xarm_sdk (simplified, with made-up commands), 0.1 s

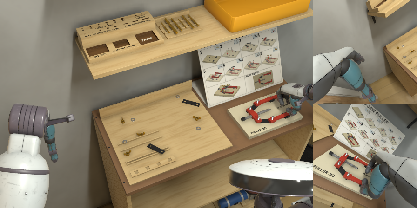R 606 -460 78, 4 -3 -100, 100 -5 4, 10, tips 24 37 133, 26 80 135, 9 55 93. L 644 495 317, 0 0 -100, -100 0 0, 119, tips 22 14 152, 30 -130 154, 6 -130 154. Base. Camera -136 444 1195, 64 -26 -72, -40 -92 -2
right.set_servo_cartesian([606.2, -460.2, 77.8, 177.6, 1.7, 87.3])
right.set_gripper_position(74)
right.move_thumb(24.3, 36.6, 133.1)
right.move_index(26.0, 80.0, 134.9)
right.move_middle(8.8, 54.7, 92.5)
left.set_servo_cartesian([643.5, 495.2, 317.2, 179.8, -0.1, -89.9])
left.set_gripper_position(850)
left.move_thumb(21.5, 13.6, 151.9)
left.move_index(29.9, -129.6, 153.6)
left.move_middle(5.8, -130.2, 154.5)
base.move(0.0, 0.0, 0.0)

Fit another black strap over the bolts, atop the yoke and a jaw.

right.set_servo_cartesian([606.2, -456.7, 78.4, 177.6, 1.7, 86.8])
right.set_gripper_position(75)
right.move_thumb(23.9, 36.5, 132.7)
right.move_index(25.8, 80.9, 134.9)
right.move_middle(8.8, 54.7, 92.7)
left.set_servo_cartesian([643.6, 495.2, 317.1, 179.9, -0.1, -89.9])
base.move(0.0, 0.1, 0.0)
